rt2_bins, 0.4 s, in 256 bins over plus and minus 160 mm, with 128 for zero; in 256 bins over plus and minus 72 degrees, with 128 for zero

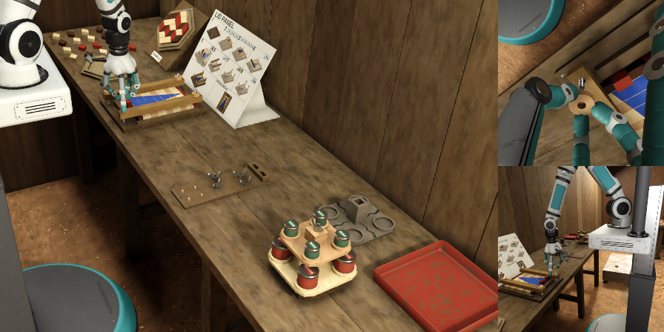R 386 206 920, 0 0 -100, 100 5 0, 22, tips 0 -18 147, 100 -32 140, 11 16 146, -12 17 147, -93 -30 144. Base. Camera -96 -1494 1827, 41 72 -56, 88 -47 5

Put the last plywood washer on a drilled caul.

0 127 128 111 127 128 128 243 128 128 128 128 128 128 128 128 128 128 128 128 128 128 128 128 128 128
